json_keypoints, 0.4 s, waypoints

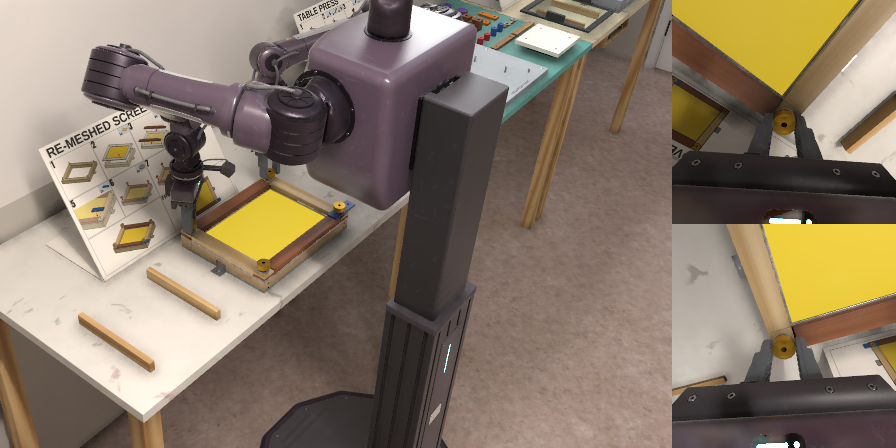R 433 -156 69, -1 0 -100, 21 98 0, 27. L 434 113 67, 0 0 -100, -54 84 0, 25. Base. Camera -576 1069 1131, 44 -66 -61, -80 -59 7
{"right": {"points": [433.5, -156.1, 188.9, 427.7, -179.5, 69.0, 437.7, -133.3, 68.8]}, "left": {"points": [434.3, 112.3, 186.8, 422.0, 131.5, 66.8, 446.5, 93.5, 66.7]}, "base": [0.0, 0.0, 0.000]}

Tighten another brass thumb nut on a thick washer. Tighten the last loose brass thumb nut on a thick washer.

{"right": {"points": [432.8, -155.6, 188.2, 425.0, -186.2, 68.4, 440.6, -126.1, 68.1]}, "left": {"points": [434.1, 110.4, 188.1, 418.6, 136.7, 68.2, 449.3, 84.8, 68.0]}, "base": [-0.1, 0.0, 0.000]}
